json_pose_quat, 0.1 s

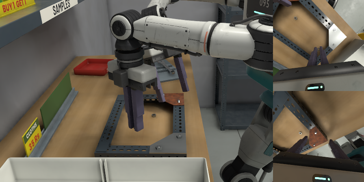R 413 -55 49, -16 31 -94, -89 -46 0, 99. L 578 148 75, 0 1 -100, -52 85 1, 12. Base. Camera 677 832 478, -14 -90 -41, -98 19 -7
{"right": {"position": [0.413, -0.055, 0.049], "rotation": [0.091, -0.841, 0.511, 0.150], "gripper": 0.099}, "left": {"position": [0.578, 0.148, 0.075], "rotation": [0.000, 0.273, -0.962, -0.003], "gripper": 0.012}, "base": [0.000, 0.000, 0.000]}

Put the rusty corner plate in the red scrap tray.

{"right": {"position": [0.413, -0.055, 0.043], "rotation": [0.091, -0.841, 0.513, 0.150]}, "left": {"gripper": 0.000}}
